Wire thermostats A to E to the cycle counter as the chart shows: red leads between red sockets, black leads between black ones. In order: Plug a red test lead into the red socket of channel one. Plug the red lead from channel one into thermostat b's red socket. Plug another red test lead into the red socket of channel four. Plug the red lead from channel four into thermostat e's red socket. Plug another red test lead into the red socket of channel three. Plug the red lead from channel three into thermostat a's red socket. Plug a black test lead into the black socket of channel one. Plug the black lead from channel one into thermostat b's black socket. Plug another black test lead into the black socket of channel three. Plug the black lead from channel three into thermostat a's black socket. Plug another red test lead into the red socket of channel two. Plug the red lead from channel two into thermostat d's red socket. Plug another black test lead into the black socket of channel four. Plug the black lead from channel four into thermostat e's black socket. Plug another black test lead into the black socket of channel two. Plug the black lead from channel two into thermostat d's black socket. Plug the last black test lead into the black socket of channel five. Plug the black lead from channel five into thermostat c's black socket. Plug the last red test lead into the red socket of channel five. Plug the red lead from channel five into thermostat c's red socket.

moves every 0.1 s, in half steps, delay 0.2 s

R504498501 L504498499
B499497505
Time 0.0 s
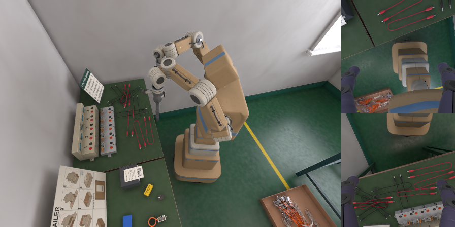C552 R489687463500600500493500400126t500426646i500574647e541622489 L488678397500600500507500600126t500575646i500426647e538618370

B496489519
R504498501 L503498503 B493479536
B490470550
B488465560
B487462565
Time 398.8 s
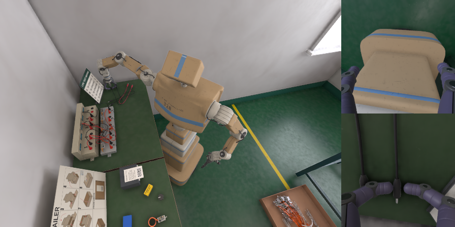C552 R364772532498600505409500458015t500484630i500516630e413678519 L589846384488596524449515415126t500575646i500426647e626738394

Rt500503500i500495500
Rt500503500i500495500
R501494498t500499500i500500501
R499480497499500502500t500500499i500498499
R494452492494498506500t500502498i500495497
R492426485490494511500t500505497i500491495
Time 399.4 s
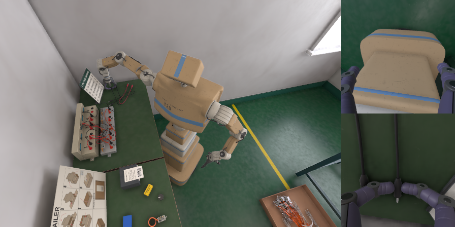C552 R364771532498600505409500458010t500486630i500512631e414678519 L589846384488596524449515415126t500575646i500426647e626739394

R490424480489492513500t500505498
R488438479492492512500t500503502i500498502
R492462485496494507500t500502503i500499504
Rt500502502i500499503
R501496498t500504500
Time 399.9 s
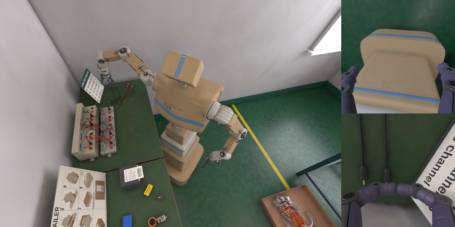C552 R360755528488599497412488453000t500491629i500506629e420672524 L589846384488596524449515415126t500575646i500426647e626738394

Rt500502499i500498499
Rt500502498i500496498
hold
Rt500498499i500502499
Rt500492500i500509500
Rt500489501i500513500
Rt500491500
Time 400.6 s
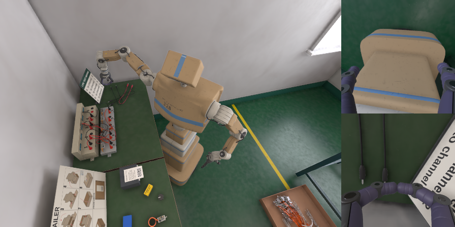C552 R360755527488599497413488453000t500491630i500506630e420671524 L589845384488596524449515415126t500575646i500426647e626738394

hold
Ri500503500
hold
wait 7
R511516510506502494500
R521538520511504487500
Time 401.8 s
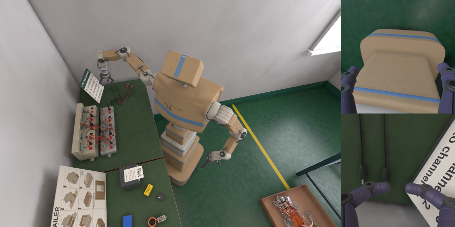C552 R360755527488599497413488453022t500480630i500518631e420671524 L589845384488596524449515415126t500575646i500426647e626738394

R519548519511504487500
R512548515508504490500
R508546507
R504538501503500499500
R503528499
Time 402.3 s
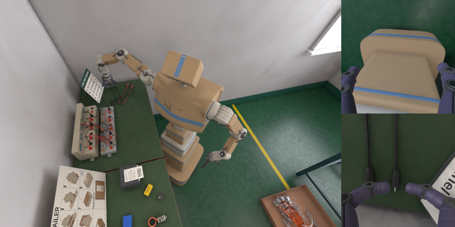C552 R364765531497600504411499455022t500480630i500518631e416675520 L589845384488596524449515415126t500575646i500426647e626738394

R501516498
R502506501
hold
Rt500500501
Ri500500501
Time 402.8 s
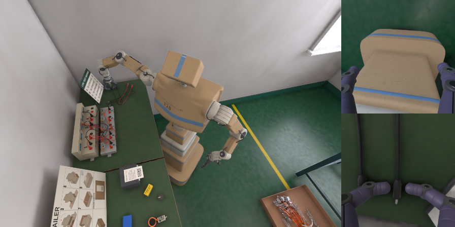C552 R364772532498600505411500455021t500481629i500518630e414678519 L589846384488596524449515415126t500575646i500426647e626738394

hold
hold
Rt500500502i500500502
Rt500504501i500496501
R500504500
